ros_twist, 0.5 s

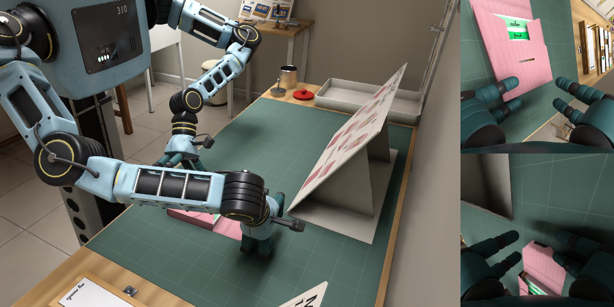R 578 -101 18, 0 57 -82, 6 -82 -57, 48, tips 19 -32 116, 19 32 116, -19 31 115, -19 -32 116. L 348 -103 37, 27 -63 -73, -20 -77 60, 48, tips 19 32 116, 19 -32 116, -19 -32 116, -19 32 115. Base. Camera 757 -598 552, -40 74 -55, 88 47 -1

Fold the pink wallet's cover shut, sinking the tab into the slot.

right_twist: {linear: {x: -0.003, y: 0.001, z: 0.018}, angular: {x: 0.00, y: 0.01, z: -0.01}}
right_gripper: {position: 0.048}
right_thumb: {thumb_x: 0.000, thumb_y: 0.000, thumb_z: 0.000}
right_index: {index_x: 0.000, index_y: 0.000, index_z: 0.000}
right_middle: {middle_x: 0.000, middle_y: 0.000, middle_z: 0.000}
right_ring: {ring_x: 0.000, ring_y: 0.000, ring_z: 0.000}
left_twist: {linear: {x: 0.000, y: 0.000, z: 0.000}, angular: {x: 0.00, y: 0.00, z: 0.00}}
left_gripper: {position: 0.060}
left_thumb: {thumb_x: 0.000, thumb_y: 0.000, thumb_z: 0.000}
left_index: {index_x: 0.000, index_y: 0.000, index_z: 0.000}
left_middle: {middle_x: 0.000, middle_y: 0.000, middle_z: 0.000}
left_ring: {ring_x: 0.000, ring_y: 0.000, ring_z: 0.000}
cmd_vel: {linear: {x: 0.000, y: 0.000}, angular: {z: 0.000}}
